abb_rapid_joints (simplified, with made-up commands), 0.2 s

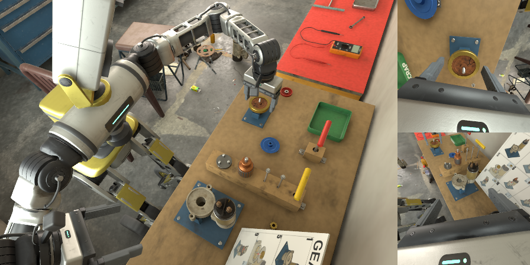R joints 12 65 38 135 -65 88 -22, 313 -243 216, 47 67 -58, 88 -40 25, 110. L joints 96 65 -87 106 -85 98 -61, 418 311 65, 0 0 -100, -98 21 0, 88. Torso joints 281. Base. Camera 559 -257 731, -34 46 -82, 88 46 -11
T_ROB_R: MoveAbsJ [11.5,64.7,38.2,135.1,-64.9,88.1,-21.8], v10, fine, tool0;
T_ROB_R: g_MoveTo 110.0;
T_ROB_L: MoveAbsJ [96.2,65.3,-86.5,106.2,-84.8,98.2,-60.7], v10, fine, tool0;
T_ROB_L: g_MoveTo 87.6;
Set_torso [281.3];
Set_base [0.0,0.0,0.0];

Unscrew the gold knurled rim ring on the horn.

T_ROB_L: MoveAbsJ [95.9,65.4,-86.7,106.2,-85.1,97.8,-60.7], v20, fine, tool0;
Set_base [-0.1,0.0,0.0];
